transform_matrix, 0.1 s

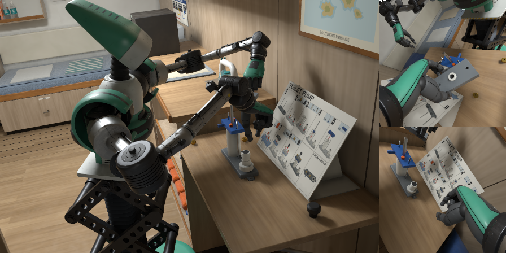R 490 -142 1043, 0 -1 -100, 65 76 -1, 10, tips 15 29 124, 15 65 125, 7 43 74, -10 40 66, -22 39 59. L 496 228 1037, -4 1 -100, 34 94 -1, 50, tips 16 -14 124, 24 -79 125, 6 -79 125, -10 -43 56, -22 -41 51. Base. Camera 434 -1132 1550, -13 90 -42, 99 9 -10
right matrix: -0.763 0.646 -0.002 0.490 0.646 0.763 -0.006 -0.142 -0.002 -0.006 -1.000 1.043; gripper: 0.010; thumb: 0.015 0.029 0.124; index: 0.015 0.065 0.125; middle: 0.007 0.043 0.074; ring: -0.010 0.040 0.066; little: -0.022 0.039 0.059
left matrix: -0.939 0.341 -0.041 0.496 0.341 0.940 0.007 0.228 0.041 -0.007 -0.999 1.037; gripper: 0.050; thumb: 0.016 -0.014 0.124; index: 0.024 -0.079 0.125; middle: 0.006 -0.079 0.125; ring: -0.010 -0.043 0.056; little: -0.022 -0.041 0.051
base: 0.000 0.000 0.000

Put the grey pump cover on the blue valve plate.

right middle: 0.006 0.044 0.074
left matrix: -0.861 0.507 -0.048 0.476 0.506 0.862 0.023 0.195 0.053 -0.005 -0.999 1.058; gripper: 0.035; thumb: 0.018 -0.044 0.117; index: 0.023 -0.063 0.122; middle: 0.006 -0.065 0.121; ring: -0.010 -0.043 0.055; little: -0.021 -0.041 0.051
